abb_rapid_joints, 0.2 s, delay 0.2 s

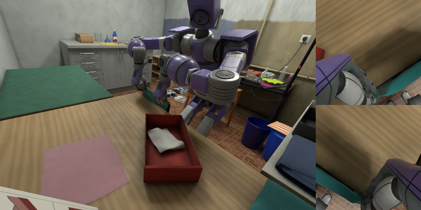R joints 106 64 -87 132 80 -84 63, 332 -182 58, -60 -1 -80, 80 10 -60, 0, tips 14 36 125, 19 50 125, 3 50 126, -13 47 122. L joints 104 30 -86 127 75 -92 99, 317 8 57, -59 -8 -80, -80 -2 60, 0, tips 15 -37 125, 23 -50 125, 4 -52 126, -12 -47 122. Torso joints 374. Base. Camera 793 562 406, -55 -70 -46, -81 58 8
T_ROB_R: MoveAbsJ [106.1,64.4,-87.1,132.1,79.7,-83.9,63.0], vmax, fine, tool0;
T_ROB_R: g_MoveTo 0.0;
T_ROB_R: Set_thumb [13.8,35.7,125.2];
T_ROB_R: Set_index [18.9,49.7,125.3];
T_ROB_R: Set_middle [3.0,49.7,125.6];
T_ROB_R: Set_ring [-12.8,46.5,122.1];
T_ROB_L: MoveAbsJ [103.6,30.3,-85.9,127.2,74.9,-92.2,99.4], vmax, fine, tool0;
T_ROB_L: g_MoveTo 0.0;
T_ROB_L: Set_thumb [14.9,-37.0,124.9];
T_ROB_L: Set_index [23.3,-49.9,125.5];
T_ROB_L: Set_middle [3.5,-51.6,126.1];
T_ROB_L: Set_ring [-12.3,-46.6,121.8];
Set_torso [374.2];
Set_base [0.0,0.0,0.0];

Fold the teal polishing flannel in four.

T_ROB_R: MoveAbsJ [105.5,60.6,-86.4,124.0,79.4,-83.1,58.5], vmax, fine, tool0;
T_ROB_R: Set_thumb [16.7,57.7,117.5];
T_ROB_R: Set_index [19.4,36.7,120.1];
T_ROB_R: Set_middle [4.2,43.8,122.8];
T_ROB_R: Set_ring [-12.8,47.3,122.0];
T_ROB_L: MoveAbsJ [103.7,30.0,-85.7,120.0,74.0,-90.7,92.5], vmax, fine, tool0;
T_ROB_L: Set_thumb [16.4,-57.5,117.4];
T_ROB_L: Set_index [20.3,-39.1,121.1];
T_ROB_L: Set_middle [4.6,-45.2,122.9];
T_ROB_L: Set_ring [-12.3,-47.3,121.7];
Set_base [-0.1,0.0,0.0];
